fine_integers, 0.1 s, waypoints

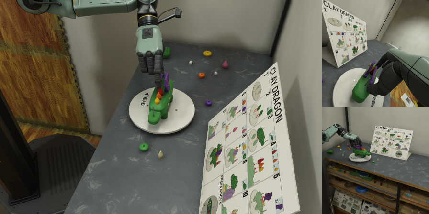R 495 -294 134, 3 -34 -94, -41 -86 29, 41, tips 19 15 149, 19 97 150, 8 54 76, -13 51 68. Base. Camera 251 -992 715, 24 68 -69, 94 -34 -1
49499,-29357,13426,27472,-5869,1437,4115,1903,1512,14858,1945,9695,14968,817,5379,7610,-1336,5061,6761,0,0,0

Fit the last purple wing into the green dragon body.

49499,-29356,13627,27438,-5941,1365,2588,1966,2851,14760,2071,8345,14866,816,5386,7594,-1333,5067,6744,1,2,3
